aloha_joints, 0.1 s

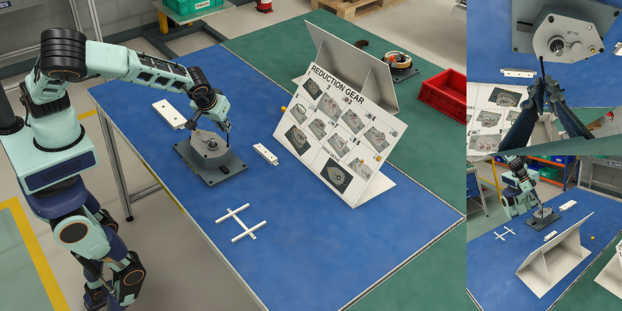R joints 91 46 67 117 -32 29 -39, 484 -212 166, 45 21 -87, -45 89 -1, 5. Torso joints 424. Base. Camera -128 -1152 1057, 42 61 -67, 82 -57 -1
[1.593, 0.799, 1.168, 2.044, -0.553, 0.500, -0.677, 0.03, 0.424, 0.000, 0.000, 0.000]

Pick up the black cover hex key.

[1.593, 0.800, 1.166, 2.045, -0.555, 0.499, -0.678, 0.00, 0.424, 0.000, 0.000, -0.001]
